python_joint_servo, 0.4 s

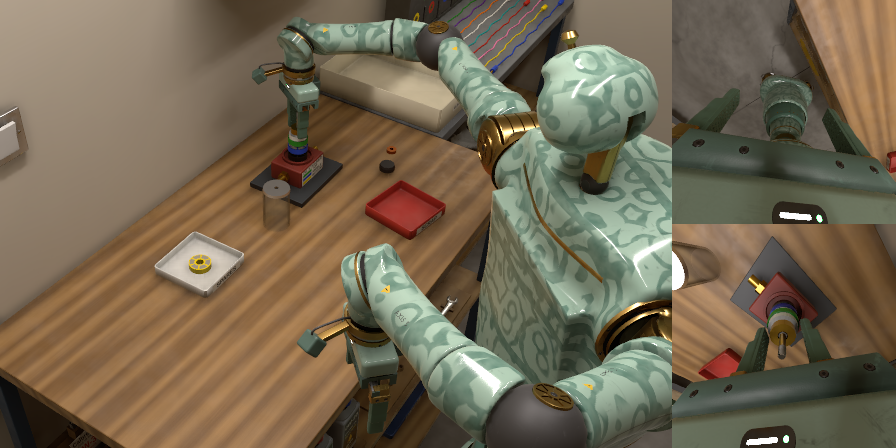R joints 6 95 -12 67 -108 96 -66, 343 -695 140, 1 1 -100, 21 -98 -1, 43. L joints 124 30 -107 115 138 -93 108, 399 101 236, 0 0 -100, 0 -100 0, 110. Torso joints 333. Base. Camera 628 762 1118, -20 -74 -64, -97 22 4
right.servo_j([0.105, 1.655, -0.203, 1.162, -1.893, 1.676, -1.155])
right.gripper.move(0.043)
left.servo_j([2.167, 0.530, -1.867, 2.015, 2.413, -1.632, 1.876])
left.gripper.move(0.110)
torso.move(0.333)
base.move(0.000, 0.000, 0.000)

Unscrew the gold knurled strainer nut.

right.servo_j([0.158, 1.631, -0.223, 1.168, -1.946, 1.703, -0.281])
left.servo_j([2.163, 0.529, -1.868, 2.015, 2.409, -1.630, 1.876])
torso.move(0.335)
